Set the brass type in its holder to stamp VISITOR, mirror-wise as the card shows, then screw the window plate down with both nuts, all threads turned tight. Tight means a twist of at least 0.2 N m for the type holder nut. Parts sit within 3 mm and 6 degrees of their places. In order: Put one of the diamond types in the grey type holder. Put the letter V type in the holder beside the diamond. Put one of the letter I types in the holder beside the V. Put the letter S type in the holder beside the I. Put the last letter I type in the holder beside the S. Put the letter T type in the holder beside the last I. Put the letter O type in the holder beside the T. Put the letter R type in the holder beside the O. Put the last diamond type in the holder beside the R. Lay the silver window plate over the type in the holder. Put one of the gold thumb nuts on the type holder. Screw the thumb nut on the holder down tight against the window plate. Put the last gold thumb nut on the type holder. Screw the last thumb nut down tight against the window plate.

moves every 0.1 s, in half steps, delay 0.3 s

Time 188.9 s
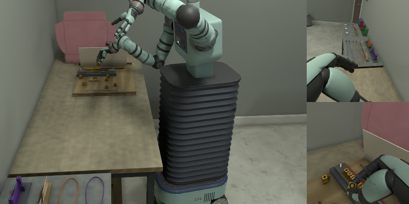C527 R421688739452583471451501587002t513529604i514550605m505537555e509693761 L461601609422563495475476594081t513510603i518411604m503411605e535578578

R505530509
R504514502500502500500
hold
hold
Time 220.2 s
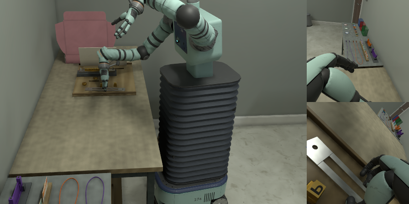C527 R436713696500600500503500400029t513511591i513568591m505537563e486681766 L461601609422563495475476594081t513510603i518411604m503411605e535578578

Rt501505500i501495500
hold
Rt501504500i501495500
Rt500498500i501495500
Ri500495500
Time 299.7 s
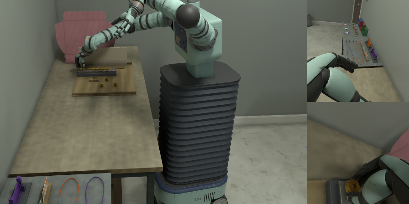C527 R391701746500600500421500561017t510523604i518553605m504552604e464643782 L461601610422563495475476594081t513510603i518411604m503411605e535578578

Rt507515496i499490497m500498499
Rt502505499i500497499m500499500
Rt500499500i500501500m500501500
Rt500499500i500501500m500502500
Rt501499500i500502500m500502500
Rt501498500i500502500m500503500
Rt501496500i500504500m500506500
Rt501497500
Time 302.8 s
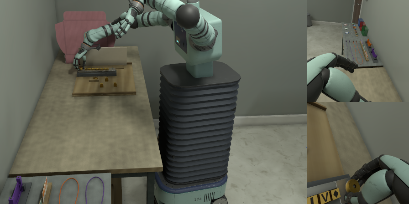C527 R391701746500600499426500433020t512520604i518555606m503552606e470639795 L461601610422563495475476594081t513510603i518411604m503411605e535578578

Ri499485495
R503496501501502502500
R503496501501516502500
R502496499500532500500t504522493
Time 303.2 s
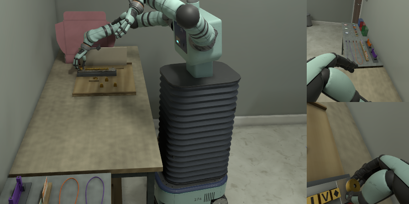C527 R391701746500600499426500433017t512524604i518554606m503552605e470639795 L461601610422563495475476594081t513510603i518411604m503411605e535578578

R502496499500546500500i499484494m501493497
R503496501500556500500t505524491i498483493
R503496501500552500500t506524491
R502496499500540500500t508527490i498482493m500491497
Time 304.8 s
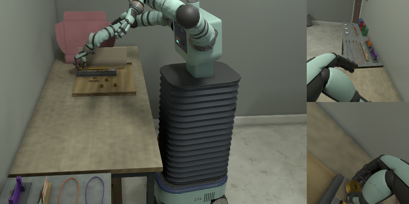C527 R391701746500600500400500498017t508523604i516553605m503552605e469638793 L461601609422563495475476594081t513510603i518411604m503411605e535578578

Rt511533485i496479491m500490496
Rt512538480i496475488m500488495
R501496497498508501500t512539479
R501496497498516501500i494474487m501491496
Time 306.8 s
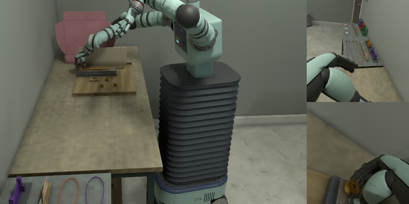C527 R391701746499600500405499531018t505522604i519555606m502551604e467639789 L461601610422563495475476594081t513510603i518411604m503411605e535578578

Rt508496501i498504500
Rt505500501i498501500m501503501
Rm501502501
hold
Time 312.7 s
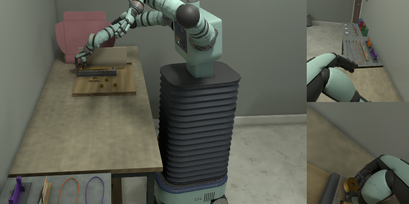C527 R391701747500600500402500522016t511523604i514555604m503546602e467637791 L461601610422563495475476594081t513510603i518411604m503411605e535578578

Ri502503500m500511502
Rm501512502
Rt499500501i502499501m500505502
Ri502499501m500500501
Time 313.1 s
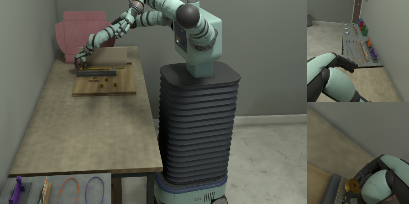C527 R391701746500600500402500522024t513520604i514560604m503553603e467638791 L461601610422563495475476594081t513510603i518411604m503411605e535578578

hold
hold
hold
R501494497
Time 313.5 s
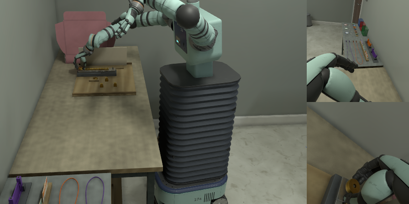C527 R391701746500600500402500522028t513519605i517559605m503560605e467638791 L461601610422563495475476594081t513510603i518411604m503411605e535578578

R501490494500502500500
R507478493500500500500
R518468487500496500500t500498500i500502500m500502500
R549470465500490500500t500497500i500503500m500503500
R580480443500482500500i500503500m500503500
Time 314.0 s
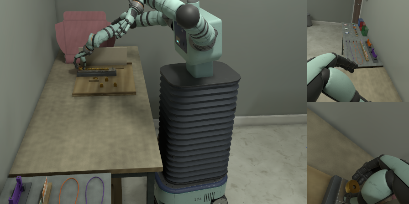C527 R391700745500600500402500522027t513519605i518559605m503559605e467637791 L461601610422563495475476594081t513510603i518411604m503411605e535578578

R593496433500480500500
R588510436500480500500
R565518453499484498500
R542518469499490498500
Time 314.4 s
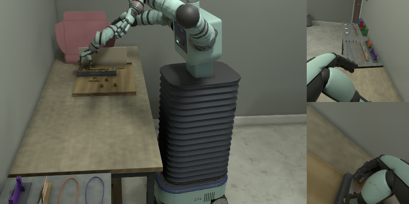C527 R401695738500600500401500514032t513517605i518562605m503562605e469635794 L461601610422563495475476594081t513510603i518411604m503411605e535578578

R521510485
hold
R503498501
hold
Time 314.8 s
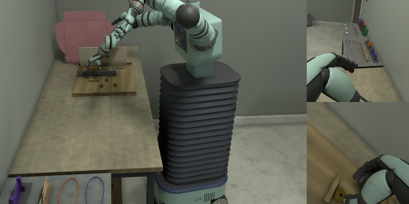C527 R415699727499600500400499502033t513516605i518562606m503563605e469638794 L461601610422563495475476594081t513510603i518411604m503411605e535578578

R503498501
R503504501
R503514501
R502524503
R502532503
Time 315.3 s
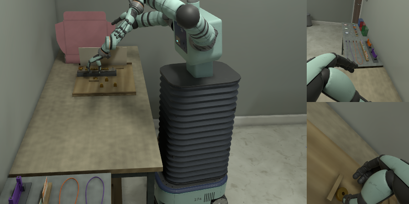C527 R416699727500600500400500502033t513516605i518562606m503563605e470639794 L461601610422563495475476594081t513510603i518411604m503411605e535578578

R502532503502498499500e500512493
R504524502e499508494
R504516502500500500500
R503510501
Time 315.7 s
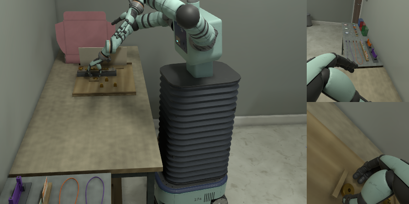C527 R416706727500600500400500502033t513516605i518562606m503563605e470642793 L461601610422563495475476594081t513510603i518411604m503411605e535578578

hold
hold
Rt500505500i500497500m500497500
Rt500507500i500494500m500495500
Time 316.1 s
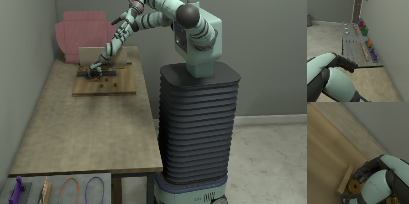C527 R416710728501600500400501502033t513516605i518562606m503563605e470644792 L461601610422563495475476594081t513510603i518411604m503411605e535578578

Rt500507500m500495500
Rt500506500i500494500m500495500
Rt500505500i500494500m500495500
Rt500500499i500499500m500495500
Rt500504499i500497499m500499500
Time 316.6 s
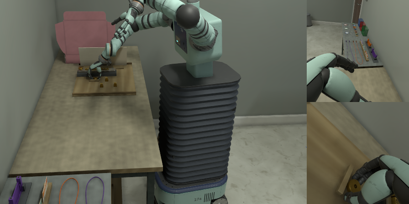C527 R416710728501600500400501502024t513522605i518558606m503558605e470644792 L461601610422563495475476594081t513510603i518411604m503411605e535578578

Rt501509497i500495498m500499499
Rt501514497i500493498m500499499
Rm500497499
Rt501511497i499493498
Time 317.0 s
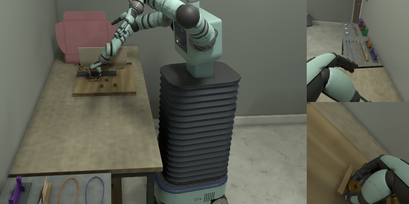C527 R416710728501600500400501502021t513522605i518556606m503555606e470644792 L461601610422563495475476594081t513510603i518411604m503411605e535578578

Ri499492498m500496498
Rt501511497
hold
Rt501512497
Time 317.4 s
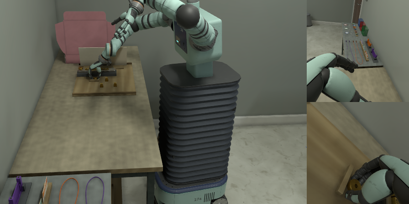C527 R416710728501600500400501502018t513525605i518555605m503556606e470644792 L461601610422563495475476594081t513510603i518411604m503411605e535578578

R503494501
R504484502500498500500
R509470506500492500500
R524448523500468500500
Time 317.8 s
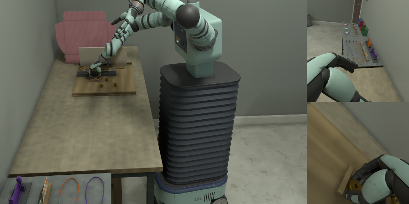C527 R416710728501600500400501502018t513524605i518555605m503555605e470644792 L461601610422563495475476594081t513510603i518411604m503411605e535578578

R540432539500444500500
R551442548500430500500
R556460552500426500500
R556478552499424498500
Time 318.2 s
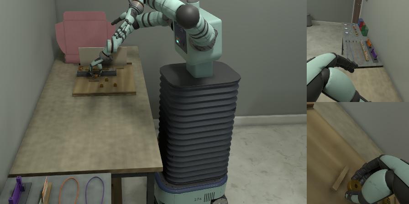C527 R418703730501600500400501491018t513524605i518555606m503555605e472638798 L461601609422563496475476594081t513510603i518411604m503411605e535578578

R553492552499424498500
R548498548499430498500
R543500544500436500500
R533502534500450500500
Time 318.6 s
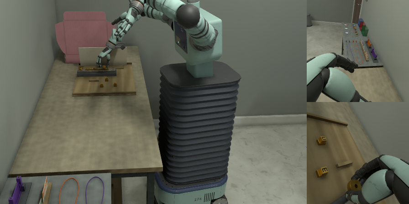C527 R430695741500600501420501440018t513524605i518555606m503555605e484621812 L461601610422563495475476594081t513510603i518411604m503411605e535578578

R522508520500470500500
R512508509499486498500
hold
hold
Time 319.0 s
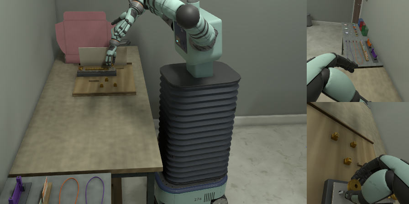C527 R438695750500600501453501412018t513524605i518555606m503555605e491613816 L461601610422563495475476594081t513510603i518411604m503411605e535578578

hold
R503498498498500501500
R506502499497500502500
R506504499497500502500
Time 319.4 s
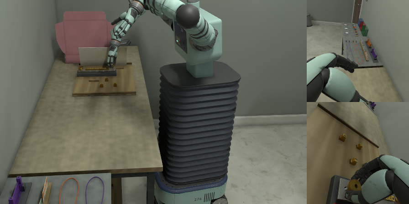C527 R440697752500600501462501408018t513525605i518555606m503555605e491614817 L461601610422563495475476594081t513510603i518411604m503411605e535578578

R504506500
R502508499
R502508499
hold
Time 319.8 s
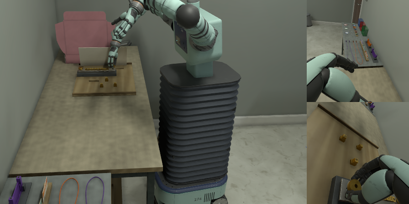C527 R440698752499600498462498407018t512525605i518555606m503555605e492614817 L461601610422563495475476594081t513510603i518411604m503411605e535578578

hold
hold
Re504514502
Re512526509
Re515536509
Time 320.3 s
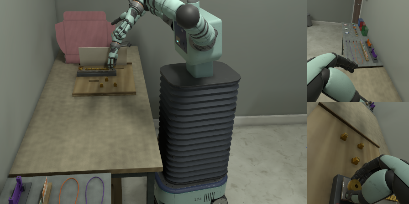C527 R440700751499600499462498407018t512525605i518555606m503556605e491616817 L461601610422563495475476594081t513510603i518411604m503411605e535578578

Re517546508
R503498498e520548509
Re520554506
Re525560506
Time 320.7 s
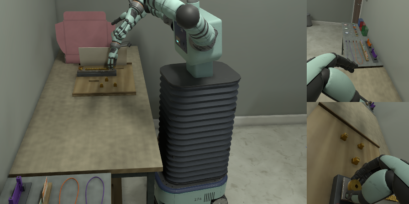C527 R440700751499600499462498407018t512525605i518555605m503556605e493620818 L461601610422563495475476594081t513510603i518411604m503411605e535578578

Re530572503
Re530580495
Re530586488
Re522570486
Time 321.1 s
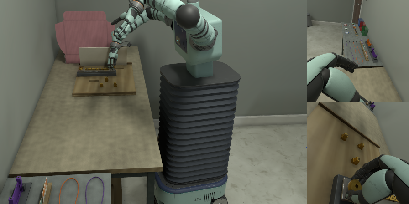C527 R440700751499600499462498407018t512525605i518555605m503556605e499631820 L461601610422563495475476594081t513510603i518411604m503411605e535578578

R502498499
hold
hold
hold
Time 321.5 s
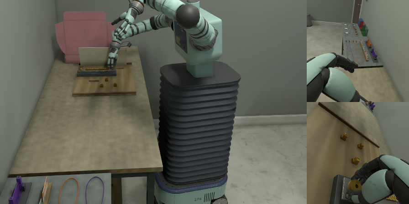C527 R440700752499600498462498408018t512525605i518555606m503556605e505648819 L461601610422563495475476594081t513510603i518411604m503411605e535578578

R501496497502522499500
R500494496503546498500t502510497m501496499e510498505
R501494497502568499500
R501496497500584500500i499493498e523530495
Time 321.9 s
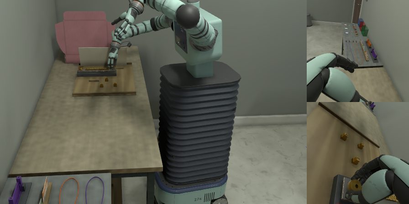C527 R440700752499600499460499409018t512525605i518555606m503556605e505648818 L461601610422563495475476594081t513510603i518411604m503411605e535578578

R501496497500592500500t502510498
R500496500501596502500i499494498
R500496500501596502500t502509498e498576454
R500496500498596501500
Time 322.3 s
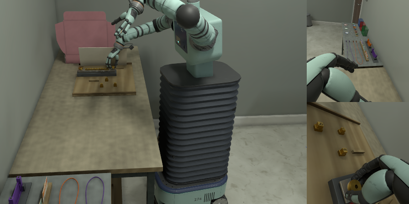C527 R440700751501600500418501443018t512525605i518555605m504556605e509650819 L461601610422563495475476594081t513510603i518411604m503411605e535578578

R501496502500594500500
R501496502501590502500e480588404
R501496502501576502500t500509497m500497499
R503496501503556501500t500507498i500495499m500498499
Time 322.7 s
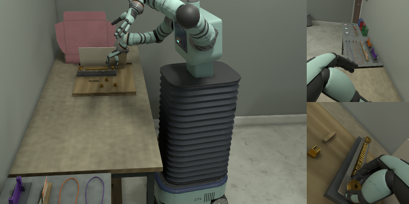C527 R440700751500600499401500513018t514524605i517555605m504556605e509666809 L461601610422563495475476594081t513510603i518411604m503411605e534578578

R503494501503532501500t500502500i500498500m500499500
Rt500499500i500501500m500501500
R502494503i500501500m500501500
R504494502502494499500t500498500i500502500m500502500
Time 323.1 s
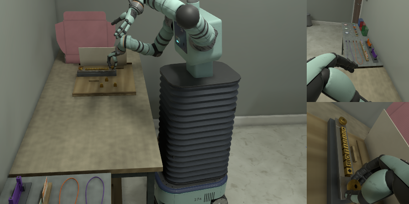C527 R440700751500600500420500560019t513524605i518555605m503556605e507683789 L461601609422563495475476594081t513510603i518411604m503411605e535578578

R503494501500472500500t500498500i500502500m500503500
R502494499500446500500t500497500i500504500m500503500
R503496501499418498500i500502500m500501500
R504498502499396498500t500497500
